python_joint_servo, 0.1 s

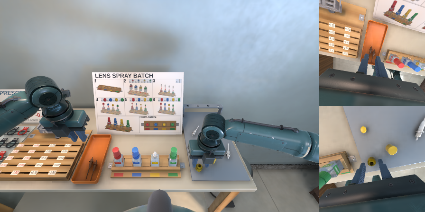R joints 62 43 -85 112 67 -85 68, 385 -157 845, -1 0 -100, 1 -100 0, 38. L joints 46 57 -42 118 68 -104 -132, 417 279 963, 11 1 -99, 2 -100 -1, 20. Torso joints 425. Base. Head 0 40. Camera 114 0 1362, 76 0 -64, 0 -100 0
right.servo_j([1.089, 0.756, -1.483, 1.950, 1.166, -1.481, 1.190])
right.gripper.move(0.038)
left.servo_j([0.798, 0.987, -0.734, 2.056, 1.188, -1.815, -2.297])
left.gripper.move(0.020)
torso.move(0.425)
base.move(0.000, 0.000, 0.000)
head.move(0.001, 0.700)

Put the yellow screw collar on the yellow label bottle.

right.servo_j([1.063, 0.745, -1.505, 1.921, 1.133, -1.444, 1.184])
head.move(-0.001, 0.700)
